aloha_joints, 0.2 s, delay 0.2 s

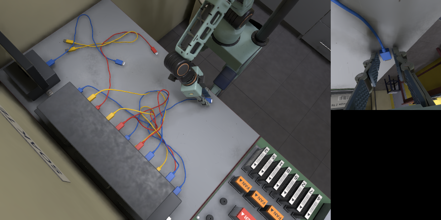R joints 3 20 9 109 28 73 -134, 383 163 845, -34 46 -82, -80 -60 0, 30. Torso joints 163. Base. Camera 851 229 1786, -31 -15 -94, -69 71 12
[0.050, 0.349, 0.152, 1.894, 0.485, 1.275, -2.347, 0.22, 0.163, 0.000, 0.000, 0.000]

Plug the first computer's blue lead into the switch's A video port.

[0.051, 0.352, 0.153, 1.895, 0.485, 1.272, -2.348, 0.00, 0.163, 0.000, 0.000, 0.000]
